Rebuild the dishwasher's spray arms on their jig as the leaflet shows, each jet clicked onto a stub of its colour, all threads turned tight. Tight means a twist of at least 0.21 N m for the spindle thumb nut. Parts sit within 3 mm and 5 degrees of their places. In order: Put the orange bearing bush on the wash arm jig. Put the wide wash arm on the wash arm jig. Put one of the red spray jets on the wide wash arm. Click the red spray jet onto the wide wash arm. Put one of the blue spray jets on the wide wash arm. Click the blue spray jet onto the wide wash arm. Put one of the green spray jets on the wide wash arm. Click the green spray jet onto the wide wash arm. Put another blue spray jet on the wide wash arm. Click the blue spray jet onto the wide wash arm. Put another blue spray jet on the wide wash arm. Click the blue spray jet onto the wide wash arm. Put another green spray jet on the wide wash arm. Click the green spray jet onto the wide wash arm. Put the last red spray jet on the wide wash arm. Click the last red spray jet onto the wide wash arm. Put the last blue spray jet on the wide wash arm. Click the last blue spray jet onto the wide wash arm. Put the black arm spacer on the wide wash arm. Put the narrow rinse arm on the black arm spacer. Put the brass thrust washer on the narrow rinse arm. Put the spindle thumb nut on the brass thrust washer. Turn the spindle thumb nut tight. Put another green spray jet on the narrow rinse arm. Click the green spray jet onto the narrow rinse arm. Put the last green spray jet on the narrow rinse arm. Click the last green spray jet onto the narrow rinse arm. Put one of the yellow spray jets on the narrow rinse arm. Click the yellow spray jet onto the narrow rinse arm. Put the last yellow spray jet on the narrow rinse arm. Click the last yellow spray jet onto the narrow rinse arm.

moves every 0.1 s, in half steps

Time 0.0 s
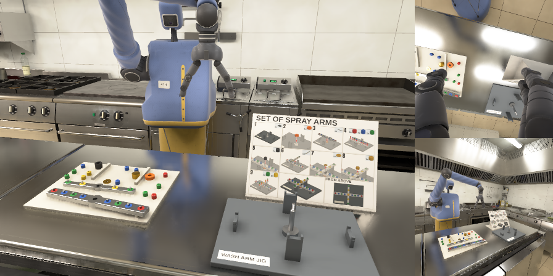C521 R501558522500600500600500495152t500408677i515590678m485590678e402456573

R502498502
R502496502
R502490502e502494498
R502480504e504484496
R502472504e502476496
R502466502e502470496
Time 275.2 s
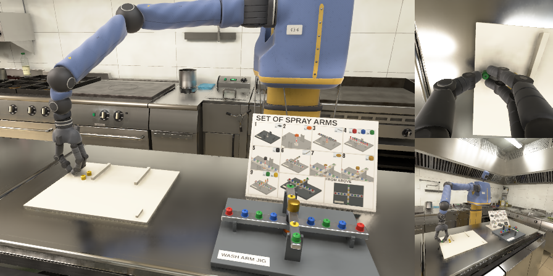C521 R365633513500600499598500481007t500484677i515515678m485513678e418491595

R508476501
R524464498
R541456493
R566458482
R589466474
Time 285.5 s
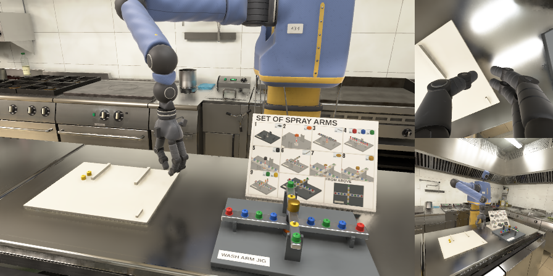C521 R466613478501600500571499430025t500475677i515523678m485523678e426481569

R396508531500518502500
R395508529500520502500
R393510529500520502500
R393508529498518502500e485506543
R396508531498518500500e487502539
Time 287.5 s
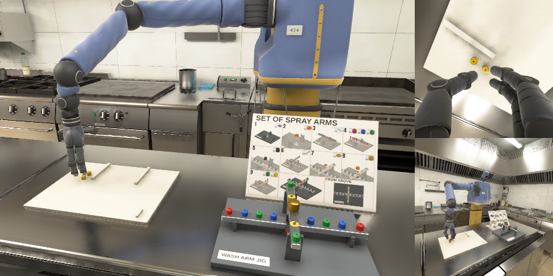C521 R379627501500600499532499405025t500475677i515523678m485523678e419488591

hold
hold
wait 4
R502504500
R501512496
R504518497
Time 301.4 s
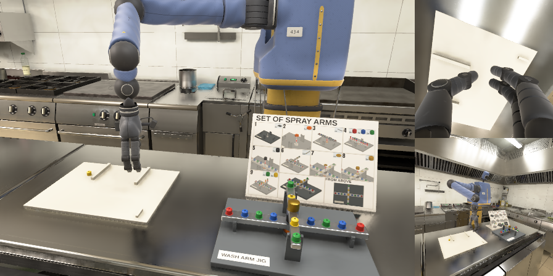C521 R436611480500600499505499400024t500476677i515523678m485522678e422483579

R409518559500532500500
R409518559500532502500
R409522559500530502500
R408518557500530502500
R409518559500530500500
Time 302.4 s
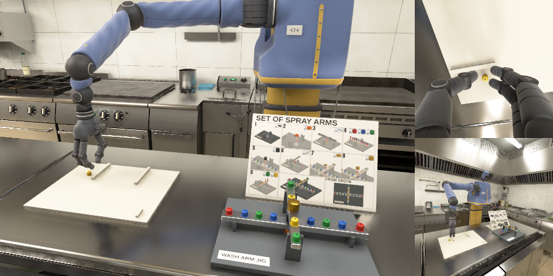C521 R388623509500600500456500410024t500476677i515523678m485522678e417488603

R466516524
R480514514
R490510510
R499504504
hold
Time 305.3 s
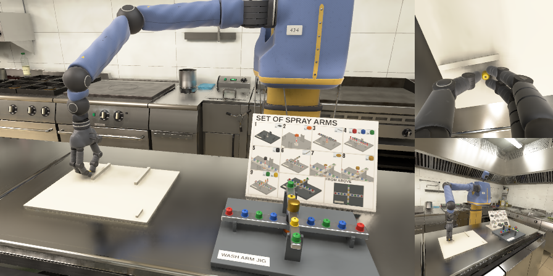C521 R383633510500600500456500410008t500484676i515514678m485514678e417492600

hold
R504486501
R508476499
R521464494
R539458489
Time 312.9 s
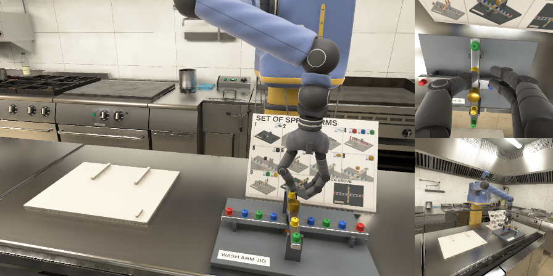C521 R570607436499600499598501480022t500478676i515522678m485522678e492479498

R500520502t500498501
R500524502
R502524502t500496502
Rt500496503
R503522504t500495503
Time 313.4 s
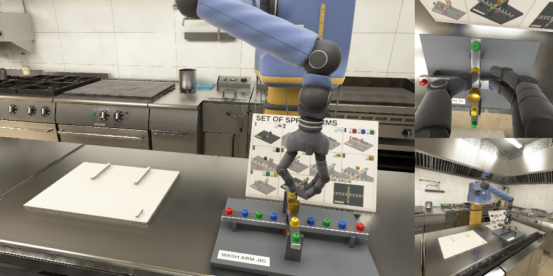C521 R569608436498600500598502480021t500479674i515522678m485522678e493480497

Rt500495504
R503520504t500489504i500505499m500506500
R503506504t500478504i500514500m500514500
R503490504t500465503i500521500m500521500
R499476504t500461501i500519500m500518500
R501462504t500484499
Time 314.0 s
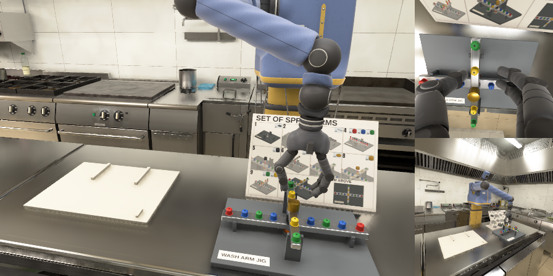C521 R569606436499600500598501480071t500448678i515541678m485541678e491479498

R503444508t500503499i500505500
R506432513t500510500e493456507
R510420523t500508500e501422508
R512414536e498418513
R515416550e485438519
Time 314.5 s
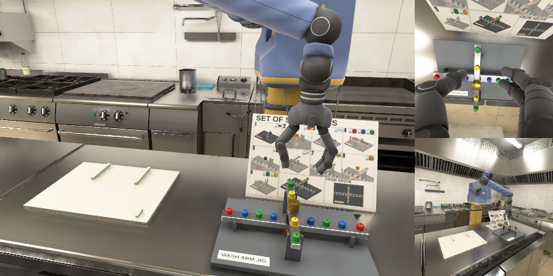C521 R571588441500600499598500480071t500452677i515545678m485545678e489463501

R515430564e487440521
R518446566e499434516
R517460560e500454512
R515474548e494480509
R512484534e495496505
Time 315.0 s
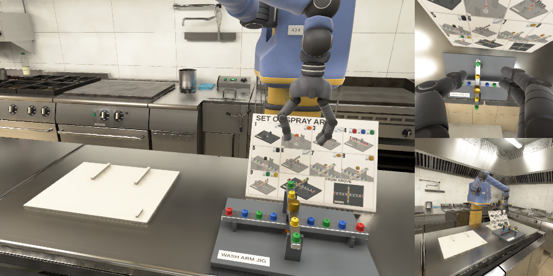C521 R574576455500600499598500480070t500453677i515545678m485545678e486449506

R507490517e496500503
R503496508
hold
hold
hold
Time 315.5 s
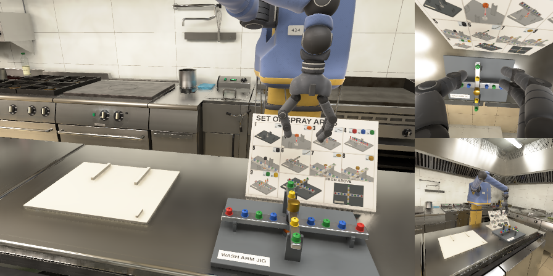C521 R575574458500600500598500480070t500453677i515545678m485545678e486449506

hold
hold
hold
hold
hold
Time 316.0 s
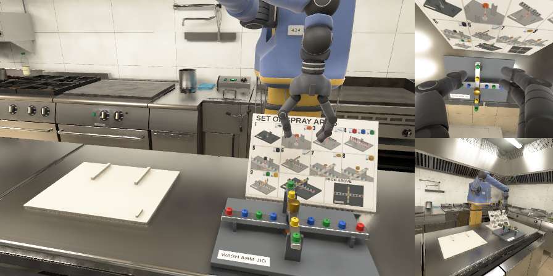C521 R575574458500600500598500480070t500453677i515545678m485545678e486449506

done
